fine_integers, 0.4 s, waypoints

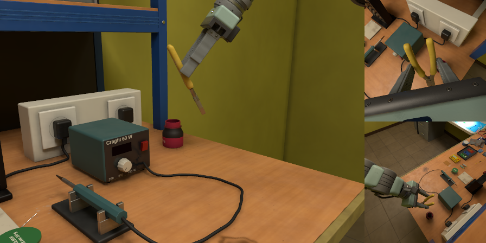R 219 -475 199, 44 -39 -81, -65 -76 1, 53. Base. Camera 740 18 269, -70 -67 -26, -69 72 0
21854,-47502,19864,26184,-9658,8410,5319,0,0,0

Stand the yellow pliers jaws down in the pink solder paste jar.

21781,-51744,20364,25128,-9280,10218,4334,41,18,-1
